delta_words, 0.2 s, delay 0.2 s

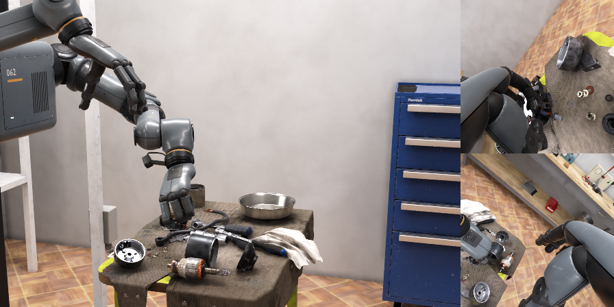R -225 141 1124, 0 100 0, 96 0 -28, 96, tips 17 -13 122, 29 106 124, 6 107 125, -18 107 121. L -100 416 1203, 29 95 -11, 20 5 98, 1, tips 17 -33 107, 25 -57 109, 6 -44 66, -13 -42 58. Camera 477, 0 21 98, 100 0 0

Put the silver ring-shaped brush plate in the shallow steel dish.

R right 0 tipaway 0 L right 38 up 30 away 53 ccw 15 close 1t501497499i500505497m500500500r500500500
